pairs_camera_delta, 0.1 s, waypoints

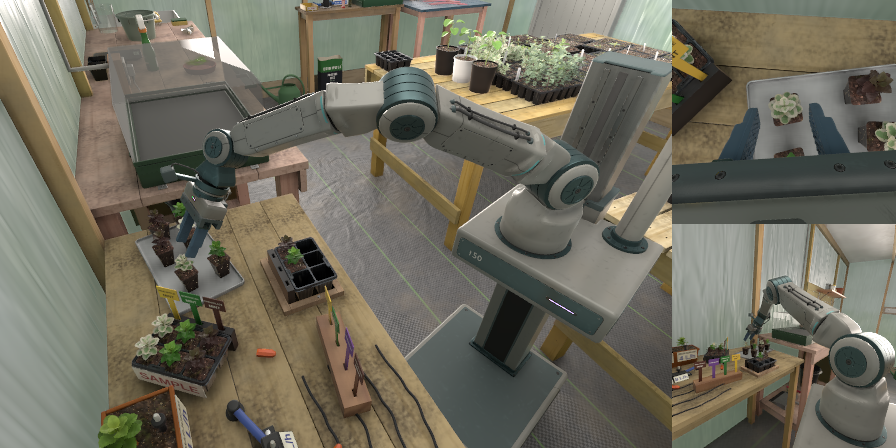R -314 43 827, -45 85 28, -58 -52 63, 48. Camera 682, 1 -78 -63

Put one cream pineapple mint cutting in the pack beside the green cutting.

position x=+1 y=-1 z=+0 rotation rx=+0.0 ry=-0.1 rz=+0.0
